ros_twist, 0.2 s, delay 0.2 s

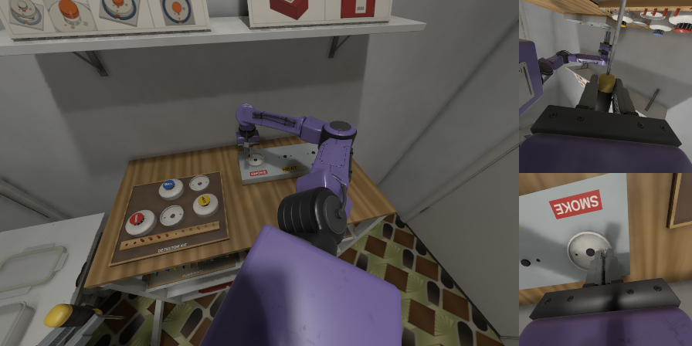R 407 -576 86, 0 0 -100, 79 62 0, 8. L 396 81 194, 0 -100 -6, 100 0 0, 29. Base. Head -62 49. Camera 86 -69 647, 30 -58 -76, -89 -46 0

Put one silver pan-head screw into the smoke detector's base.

right_twist: {linear: {x: -0.001, y: 0.000, z: -0.009}, angular: {x: 0.00, y: 0.00, z: 0.00}}
right_gripper: {position: 0.000}
left_twist: {linear: {x: 0.000, y: 0.000, z: 0.000}, angular: {x: 0.00, y: 0.00, z: 0.00}}
left_gripper: {position: 0.000}
cmd_vel: {linear: {x: 0.000, y: 0.000}, angular: {z: 0.00}}
head: {pan: 0.00, tilt: 0.00}
